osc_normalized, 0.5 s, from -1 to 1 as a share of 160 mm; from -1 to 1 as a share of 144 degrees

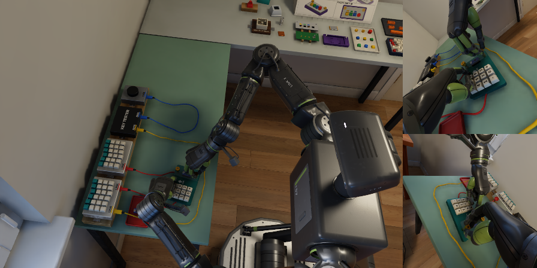R 413 -149 49, 2 4 -100, 87 49 3, 7, tips 15 36 123, 24 58 125, 6 59 125, -10 43 56, -22 42 51. L 509 -65 12, -1 -10 -99, 6 99 -10, 0, tips 33 -78 94, 29 -110 121, 6 -40 64, -10 -38 59, -22 -38 55. Base. Camera 379 390 1140, 3 -55 -84, -99 -12 4

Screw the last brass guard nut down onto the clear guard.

[0.013, 0.012, -0.010, -0.013, 0.006, -0.396, 1.00, 0.001, 0.005, -0.006, -0.001, -0.006, -0.005, 0.003, -0.003, -0.001, 0.000, 0.000, 0.000, 0.000, 0.000, 0.000, 0.000, 0.000, 0.000, 0.000, 0.000, 0.000, 1.00, 0.000, 0.000, 0.000, -0.005, 0.010, 0.002, 0.000, 0.000, 0.000, 0.000, 0.000, 0.000, 0.000, 0.000, 0.000, 0.000, 0.000, 0.000]
